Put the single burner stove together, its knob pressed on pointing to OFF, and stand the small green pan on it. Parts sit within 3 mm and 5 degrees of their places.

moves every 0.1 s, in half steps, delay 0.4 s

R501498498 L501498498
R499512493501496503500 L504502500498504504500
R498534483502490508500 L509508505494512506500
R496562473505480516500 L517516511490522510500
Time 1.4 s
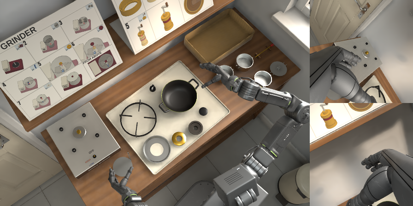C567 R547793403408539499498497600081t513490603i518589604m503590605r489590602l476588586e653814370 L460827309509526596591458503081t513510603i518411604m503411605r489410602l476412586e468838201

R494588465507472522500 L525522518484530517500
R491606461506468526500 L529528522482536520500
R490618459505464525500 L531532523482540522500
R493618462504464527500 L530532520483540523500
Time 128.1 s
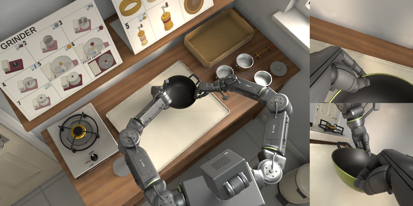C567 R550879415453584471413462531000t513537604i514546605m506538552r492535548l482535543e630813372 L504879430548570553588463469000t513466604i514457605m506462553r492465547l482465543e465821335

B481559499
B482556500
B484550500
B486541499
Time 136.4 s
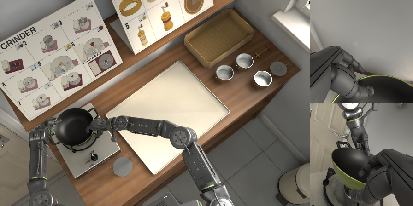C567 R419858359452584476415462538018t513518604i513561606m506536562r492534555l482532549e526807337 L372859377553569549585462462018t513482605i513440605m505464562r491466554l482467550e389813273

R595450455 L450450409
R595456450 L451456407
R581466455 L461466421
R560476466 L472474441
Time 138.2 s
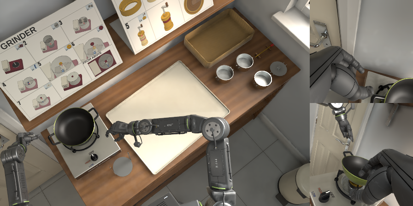C567 R446840348452584476415462538018t513518604i513561606m506536562r492534555l482533550e555784340 L356842352553569549584462462018t513482605i513440605m505464562r491466555l482467550e381809251

hold
hold
hold
hold
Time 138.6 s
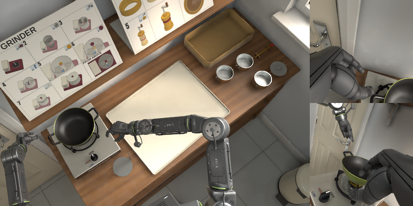C567 R446840348452584476415462538018t513518604i513561606m506536562r492534555l482533550e555784340 L356842352553569549584462462018t513482605i513440605m505464562r491466555l482467550e381809251

hold
hold
hold
hold
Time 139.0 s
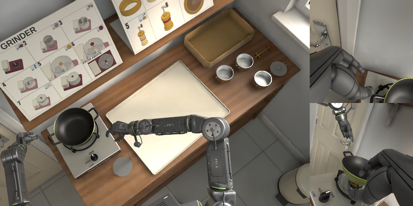C567 R446840348452584476415462538018t513518604i513561606m506536562r492534555l482533550e555784340 L356842352553569549584462462018t513482605i513440605m505464562r491466555l482467550e381809251

done
